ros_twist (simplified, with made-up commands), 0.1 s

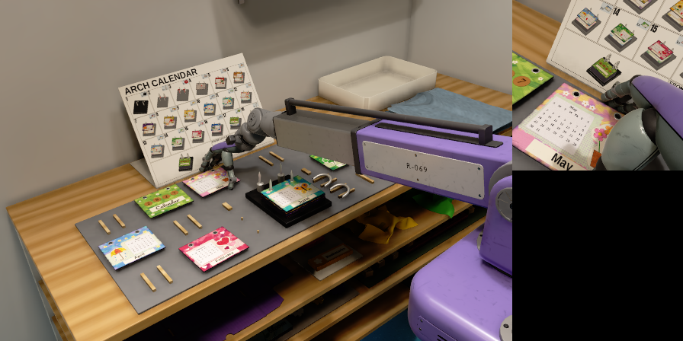R 879 69 21, 1 36 -93, 100 7 3, 93, tips 15 -16 119, 21 109 116, 4 111 119, -12 111 116, -28 107 95. Base. Camera -208 730 785, 69 -51 -51, -62 -78 -6

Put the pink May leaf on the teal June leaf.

twist: {linear: {x: 0.000, y: 0.000, z: 0.000}, angular: {x: 0.00, y: 0.00, z: 0.00}}
gripper: {position: 0.093}
thumb: {thumb_x: 0.001, thumb_y: 0.031, thumb_z: 0.020}
index: {index_x: 0.001, index_y: -0.051, index_z: 0.027}
middle: {middle_x: 0.000, middle_y: -0.030, middle_z: 0.020}
ring: {ring_x: 0.001, ring_y: -0.049, ring_z: 0.030}
little: {little_x: 0.000, little_y: -0.060, little_z: 0.041}
cmd_vel: {linear: {x: 0.000, y: 0.000}, angular: {z: 0.00}}
